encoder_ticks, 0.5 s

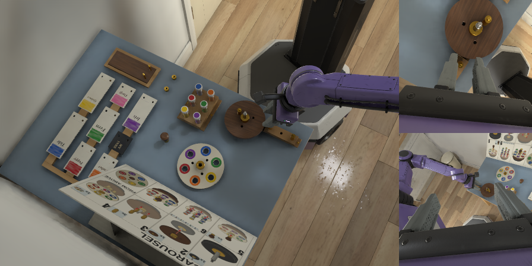R joints 144 63 85 122 121 70 -6, 356 -66 582, 24 75 -61, 83 -49 -27, 94. L joints 79 69 69 126 46 56 3, 414 194 78, 24 -27 -93, -74 -67 0, 28. Torso joints 808. Camera 775 455 1137, -17 -31 -93, -75 66 -9
3682,2768,3011,3435,3421,2848,1985,94,2949,2833,2837,3479,2574,2682,2083,28,808

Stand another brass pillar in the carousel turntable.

3682,2767,3011,3435,3420,2848,1986,94,2928,2868,2830,3497,2512,2661,2168,28,808
